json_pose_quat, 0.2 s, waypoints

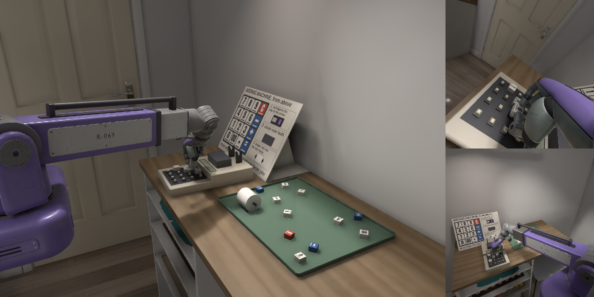R 552 291 65, -9 0 -100, 7 100 0, 0, tips 18 33 104, 19 62 105, 7 32 69, -8 29 65, -17 31 57. Base. Camera 163 -818 558, 40 85 -34, 90 -44 -4
{"arm": {"position": [0.552, 0.291, 0.065], "rotation": [0.045, -0.034, -0.998, 0.000], "gripper": 0.000, "thumb": [0.018, 0.033, 0.104], "index": [0.019, 0.062, 0.105], "middle": [0.007, 0.032, 0.069], "ring": [-0.008, 0.029, 0.065], "little": [-0.017, 0.031, 0.057]}, "base": [0.000, 0.000, 0.000]}

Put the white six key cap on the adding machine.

{"arm": {"position": [0.553, 0.292, 0.063], "rotation": [0.048, -0.033, -0.998, -0.003], "thumb": [0.018, 0.035, 0.102], "index": [0.020, 0.056, 0.102], "ring": [-0.008, 0.029, 0.063], "little": [-0.016, 0.031, 0.058]}}
